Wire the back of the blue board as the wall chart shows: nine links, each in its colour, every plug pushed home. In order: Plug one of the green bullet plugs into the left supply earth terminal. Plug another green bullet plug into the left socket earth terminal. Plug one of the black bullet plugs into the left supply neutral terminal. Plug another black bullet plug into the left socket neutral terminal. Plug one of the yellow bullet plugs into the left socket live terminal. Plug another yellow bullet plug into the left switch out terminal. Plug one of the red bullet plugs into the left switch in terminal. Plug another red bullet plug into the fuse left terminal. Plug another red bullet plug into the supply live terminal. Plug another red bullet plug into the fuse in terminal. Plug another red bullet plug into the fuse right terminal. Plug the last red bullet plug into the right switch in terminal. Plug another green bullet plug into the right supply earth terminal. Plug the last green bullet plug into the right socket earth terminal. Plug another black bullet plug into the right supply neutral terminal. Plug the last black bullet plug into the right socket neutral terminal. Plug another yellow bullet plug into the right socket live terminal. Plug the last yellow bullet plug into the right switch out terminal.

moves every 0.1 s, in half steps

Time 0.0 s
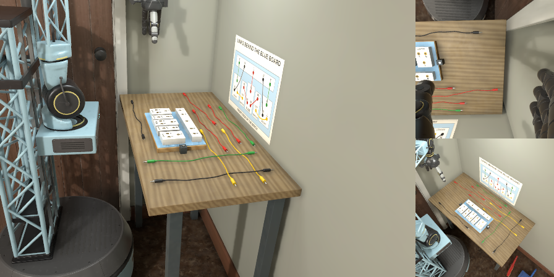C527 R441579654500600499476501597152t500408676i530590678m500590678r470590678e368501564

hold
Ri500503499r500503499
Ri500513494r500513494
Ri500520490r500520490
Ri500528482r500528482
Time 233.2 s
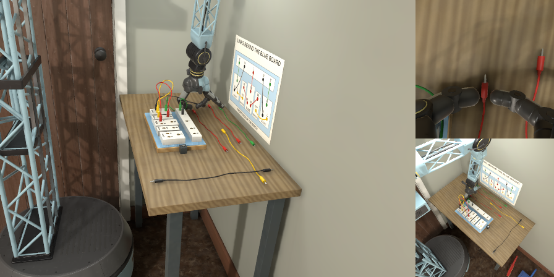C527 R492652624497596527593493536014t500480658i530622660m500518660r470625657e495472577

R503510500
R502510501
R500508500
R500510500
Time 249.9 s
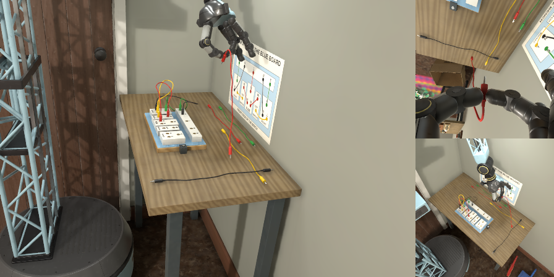C527 R516572534528589463582498557003t500485658i530595676m500511661r470595676e465400590

R507612478484498491500e580596450
R496622505488498493500e577604448
R486616522487498490500e569604452
R472606537486498489500e556610492
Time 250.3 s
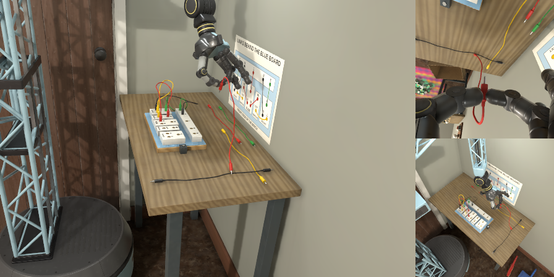C527 R515596535533583455582499558003t500485659i530595676m500511661r470595676e481421581

R455592564481500488500
R437578590475500486500
R425564604474498485500
R420556603477500488500
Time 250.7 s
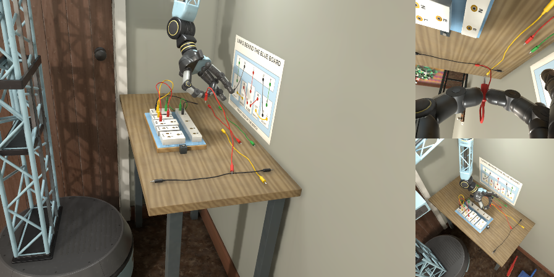C527 R501612554541571442581501558003t500485659i530595676m500511661r470595676e485445600

R421560598482502491500
R429572592486500495500
R444588575491500498500
R462592551
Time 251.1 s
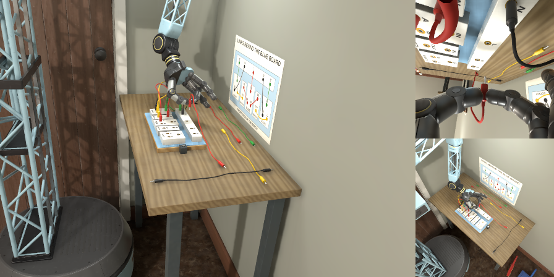C527 R488628571542564436582503557003t500485659i530595676m500511661r470595676e480467622

R481576526t500513491i500499500m500479485r500499501
R494552508t500513492m500479487
R497524500t500515491m500477485
Rt500515490m500476484
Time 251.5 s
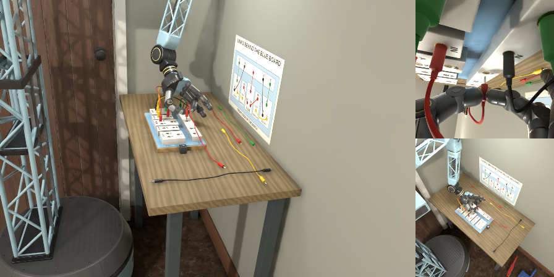C527 R486637573542564435582503557003t500485659i530594677m500511661r470594677e478479625

Rt500512493i500498501m500481488r500498500
R501500498t500509495i500497501m500486492r500497501
Ri500499500r500499500
Rr500501500
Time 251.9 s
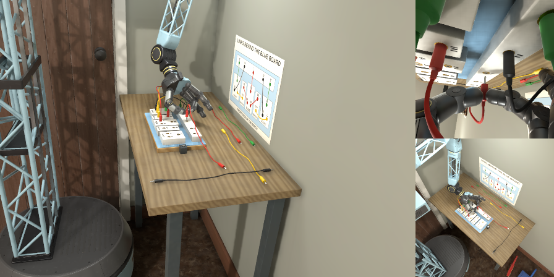C527 R486637573542564436582503557003t500485659i530592677m500511661r470592677e478479625

Ri500502499r500502499
R500500500
R502504501
R502506501500500503500
R502506501
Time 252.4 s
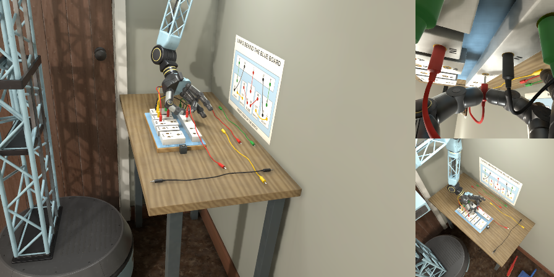C527 R486638573542564436582503557003t500485659i530593677m500511661r470593677e479479625

R501506498
R500508500
R500508500
R500508500
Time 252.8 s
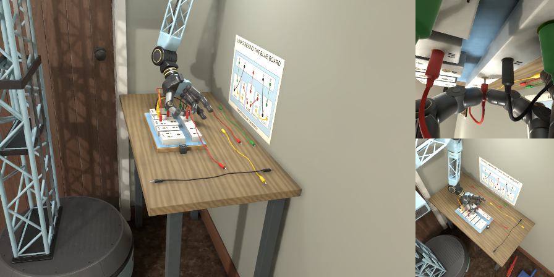C527 R486639573541565436582504557003t500485659i530593677m500511661r470593677e479480625

R500508500i500501500m500485491r500501500
R500510500t500511493m500483489
R500510500t500512493m500481488
Rt500514491m500478486
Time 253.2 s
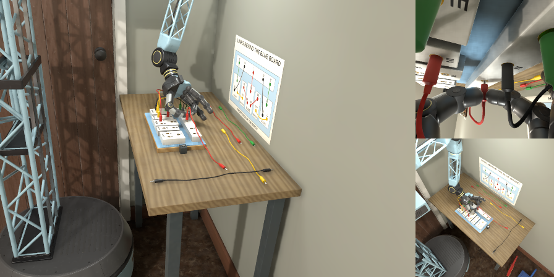C527 R487641573541565436582504557003t500485659i530594676m500511661r470595676e478482625

Rt500515490m500476484
Rt500516489m500474482
hold
R500500500
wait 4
Rt500512491i500507497m500480486r500507497
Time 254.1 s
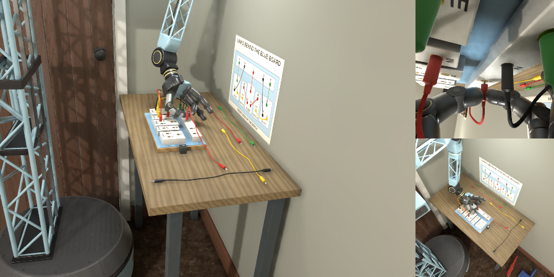C527 R487641573541565436582504557003t500485659i530594676m500511661r470594676e478481625

Rt500503496i500519490m500494494r500517491
R501502498t500496499i500522487m500504498r500521488
Rt500495500m500507499r500522485
Rt500495500i500512491m500508500r500516488
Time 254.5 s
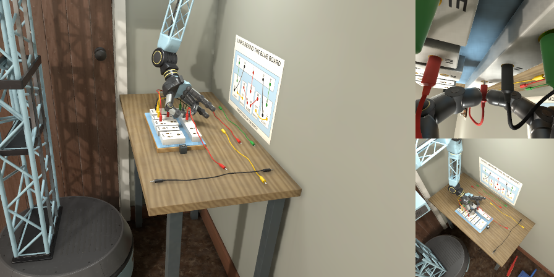C527 R487641573541565436582504557007t500483658i530615665m500513659r470615665e479482625

Ri500510492m500505501r500507494
Rt500499500m500501501r500504496
Rm500499500r500504497
hold
